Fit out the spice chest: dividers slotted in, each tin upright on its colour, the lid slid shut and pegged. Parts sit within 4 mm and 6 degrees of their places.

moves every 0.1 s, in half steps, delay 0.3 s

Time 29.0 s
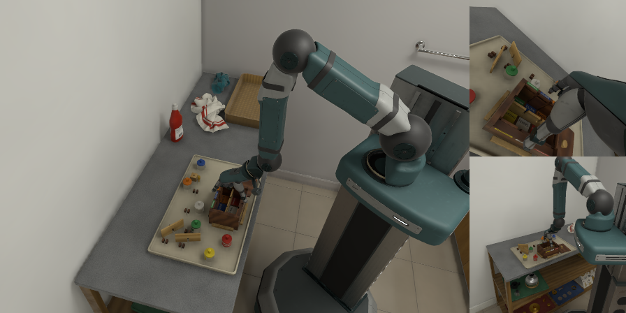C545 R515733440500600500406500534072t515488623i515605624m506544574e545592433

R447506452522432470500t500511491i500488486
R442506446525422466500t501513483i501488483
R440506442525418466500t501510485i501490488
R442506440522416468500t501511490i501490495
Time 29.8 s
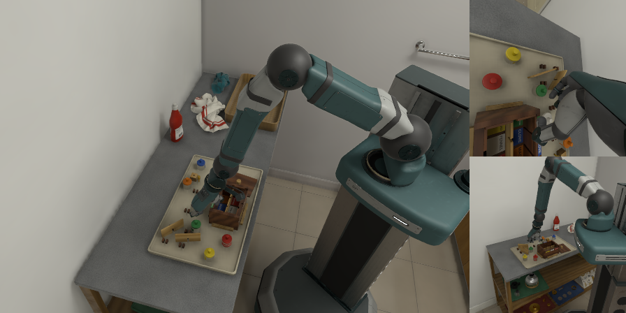C545 R496735424519590540420538453026t517518607i516573608m506544574e540593417

R454506449510422473500t500505500i500495500
R459506455506428476500t500505500
R468508468503444482500t500502500i501497499
R480514478501462488500t500503497i501492496m500500498
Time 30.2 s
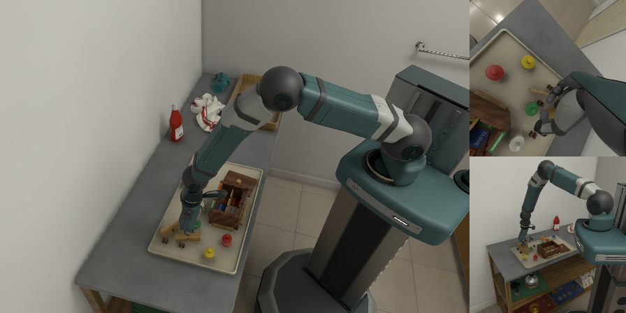C545 R485736413507581558470557424009t518529606i518562608m506544574e536601408

R489526489500480494500t500502500i500499500m499500500
R496534496t500503499i500496499
R500526500t501509497i501494497m500500498
Rt500501501i500502501m500500501
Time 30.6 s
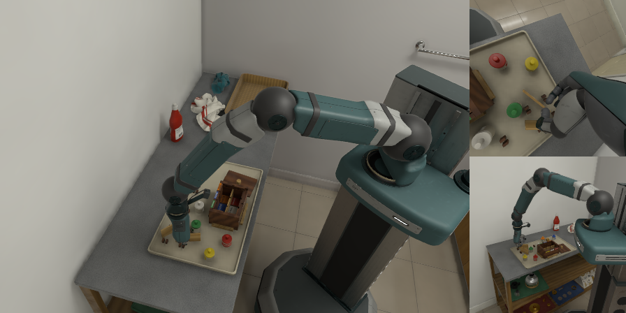C545 R479738407495580560506560420002t518533605i519557606m507544573e533611402

Rt500499501
Rm500500502
Rt500503501i500496501
R500504500i500495500
